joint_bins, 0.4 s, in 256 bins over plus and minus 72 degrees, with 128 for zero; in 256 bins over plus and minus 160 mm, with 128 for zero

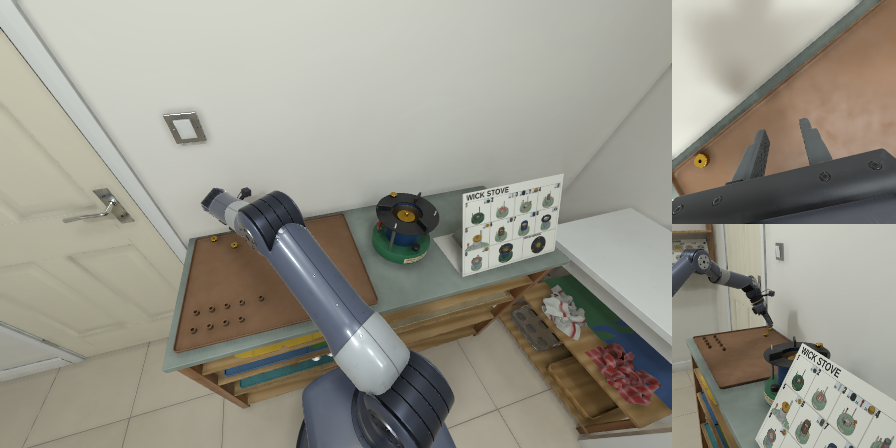R joints -29 68 41 -26 58 65, 703 269 102, 40 -19 -90, -42 -91 1, 39. Torso joints 519. Base. Head -16 45. Camera 20 133 747, 68 -19 -71, -27 -96 0

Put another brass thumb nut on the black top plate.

121 140 115 128 119 113 91 128 128 128 128 128 128
